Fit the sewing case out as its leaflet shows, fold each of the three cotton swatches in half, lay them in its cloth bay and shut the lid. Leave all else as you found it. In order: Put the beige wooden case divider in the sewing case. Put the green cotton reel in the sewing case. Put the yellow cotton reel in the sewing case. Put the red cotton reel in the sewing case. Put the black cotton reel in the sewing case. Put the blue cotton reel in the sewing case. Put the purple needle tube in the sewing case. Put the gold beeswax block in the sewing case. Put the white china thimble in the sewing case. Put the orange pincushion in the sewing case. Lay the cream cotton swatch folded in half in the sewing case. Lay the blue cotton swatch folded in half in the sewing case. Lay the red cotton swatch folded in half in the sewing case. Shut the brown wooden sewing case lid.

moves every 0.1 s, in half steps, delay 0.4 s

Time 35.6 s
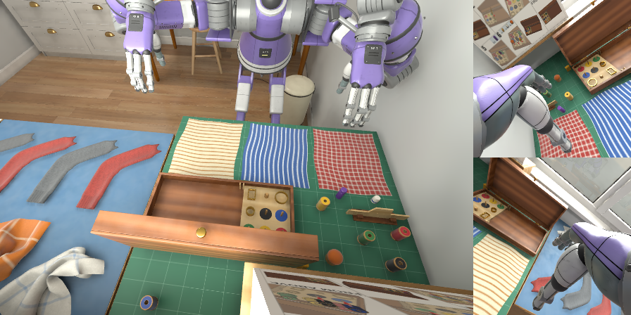C554 R445587386500600500489500401096t515488623i521606624m504606625r487607622e408581458 L565592360500600500511500599096t515512623i521394624m504394625r487393622e617596406

hold
B504498496
B513491485
B526482471
B537474459
B546469449
B549466445
B546468448
B541471454
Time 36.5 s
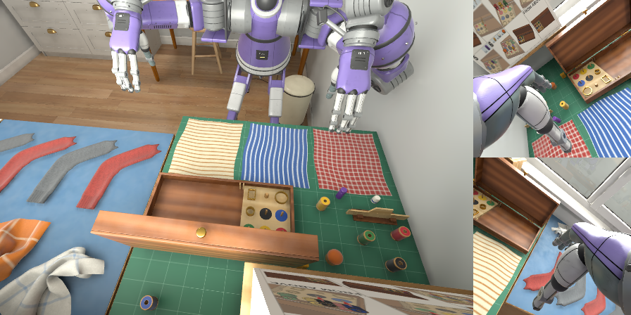C554 R430587385500600500482500402096t515488623i521606624m504606625r487607622e398581459 L548592350500600500518500598096t515512623i521394624m504394625r487393622e602596392

B532478463
B520486476
hold
hold
hold
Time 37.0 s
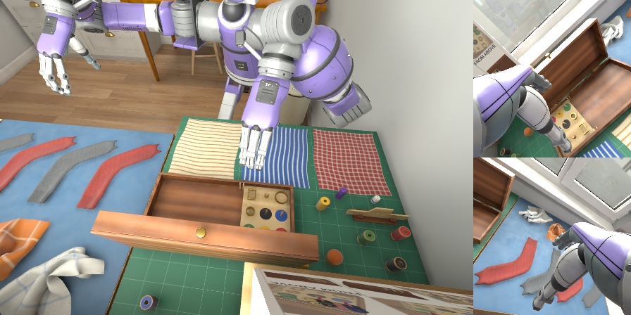C554 R391588384500600500465500406096t515488623i521606624m504606625r487607622e373581464 L501592329500600500535500594096t515512623i521394624m504394625r487393622e563596361

hold
hold
hold
hold
hold
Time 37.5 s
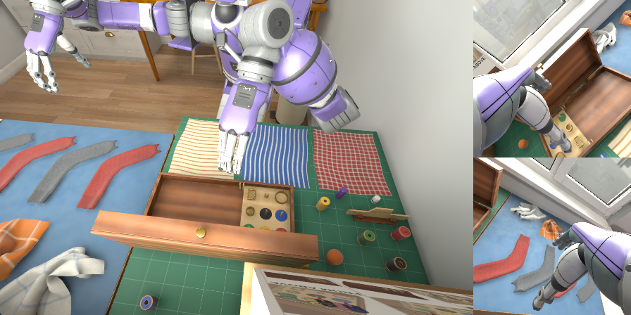C554 R389587385500600500463500407096t515488623i521606624m504606625r487607622e372581465 L498592329500600500537500593096t515512623i521394624m504394625r487393622e560596359

Lr500504501
Li501500500m501500500r500524499
Li502500500m502500500r501558481
Lr502560455
Li502500500r503539449
hold
